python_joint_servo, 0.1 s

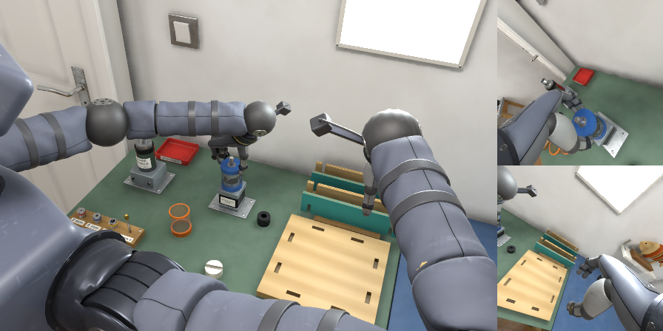R joints -2 107 13 118 89 -60 36, 474 -385 329, 0 0 -100, 100 -1 0, 56, tips 15 12 124, 24 83 125, 6 82 125, -10 40 66, -21 39 60. L joints 80 -11 -84 46 47 -111 125, 616 -12 146, 0 0 -100, -29 -96 0, 53, tips 16 -12 125, 25 -80 125, 6 -80 126, -10 -43 56, -22 -42 51. Torso joints 729. Base. Camera -116 -455 849, 68 37 -64, 49 -87 2
right.servo_j([-0.035, 1.864, 0.232, 2.057, 1.558, -1.055, 0.631])
right.gripper.move(0.056)
right.move_thumb(0.015, 0.012, 0.124)
right.move_index(0.024, 0.083, 0.125)
right.move_middle(0.006, 0.082, 0.125)
right.move_ring(-0.010, 0.040, 0.066)
right.move_little(-0.021, 0.039, 0.060)
left.servo_j([1.390, -0.195, -1.471, 0.805, 0.828, -1.945, 2.177])
left.gripper.move(0.053)
left.move_thumb(0.016, -0.012, 0.125)
left.move_index(0.025, -0.080, 0.125)
left.move_middle(0.006, -0.080, 0.126)
left.move_ring(-0.010, -0.043, 0.056)
left.move_little(-0.022, -0.042, 0.051)
torso.move(0.729)
base.move(0.000, 0.000, 0.000)

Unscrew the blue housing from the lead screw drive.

right.servo_j([-0.037, 1.868, 0.235, 2.058, 1.559, -1.055, 0.634])
right.move_thumb(0.015, 0.011, 0.124)
right.move_middle(0.006, 0.083, 0.125)
left.servo_j([1.414, -0.135, -1.534, 0.924, 0.872, -1.893, 2.129])
left.gripper.move(0.063)
left.move_thumb(0.015, -0.007, 0.125)
left.move_index(0.024, -0.085, 0.125)
left.move_middle(0.006, -0.084, 0.126)
left.move_ring(-0.009, -0.040, 0.059)
left.move_little(-0.022, -0.041, 0.052)
